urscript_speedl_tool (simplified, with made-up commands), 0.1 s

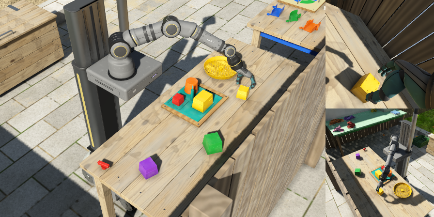R 407 1258 1492, 0 100 0, 90 0 -44, 58, tips 13 4 105, 18 75 105, 4 74 105. Base. Camera 1335, -1 69 72, 100 2 0

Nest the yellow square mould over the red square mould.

speedl(in_tool([-0.003, 0.001, 0.034, 0.00, 0.00, 0.00]), a=5)
rq_move(71)
set_thumb([0.000, 0.000, 0.000])
set_index([0.000, 0.000, 0.000])
set_middle([0.000, 0.000, 0.000])
set_base([0.000, 0.000, 0.00])
